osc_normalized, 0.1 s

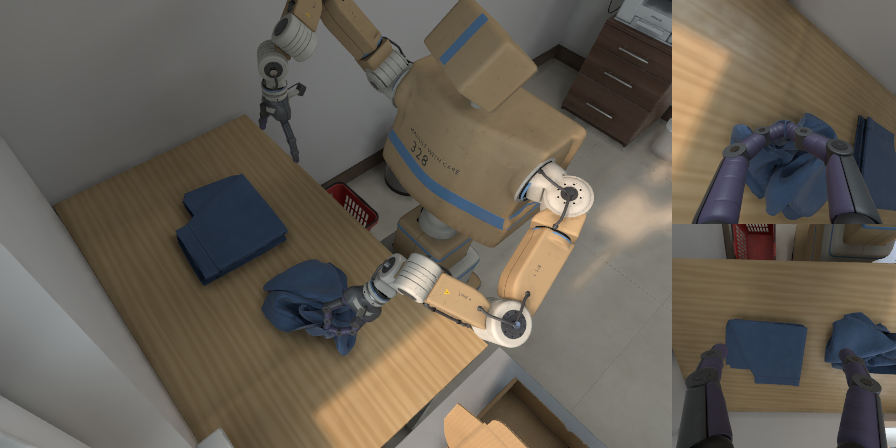R 360 -317 310, 0 0 -100, 0 100 0, 126, tips 0 -74 146, 0 74 147. L 520 107 135, 56 -25 -79, 31 -82 47, 0, tips 0 7 143, 0 -4 143. Base. Camera 833 445 1157, -40 -44 -80, -78 63 4

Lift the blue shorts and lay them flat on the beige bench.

[0.000, 0.000, 0.000, 0.000, 0.000, 0.000, -1.00, 0.000, 0.000, 0.000, 0.000, 0.000, 0.000, -0.031, 0.018, 0.067, -0.071, 0.008, 0.046, 1.00, 0.000, 0.000, 0.000, 0.000, 0.000, 0.000, 0.000, 0.000, 0.000]
